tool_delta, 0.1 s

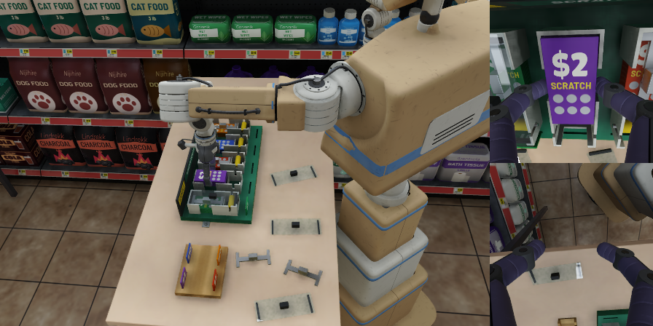R 357 874 1185, 0 100 0, -24 0 -97, 54, tips 0 -36 146, 0 35 146. L -165 983 884, -1 100 -6, 10 6 99, 42, tips 0 30 146, 0 -29 146. Base. Camera 1051, -4 72 69, 100 6 0

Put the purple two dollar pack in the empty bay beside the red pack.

R500500500500500500501t500500500i500501500 L499501506500500500485t500483495i500524493 B500500500
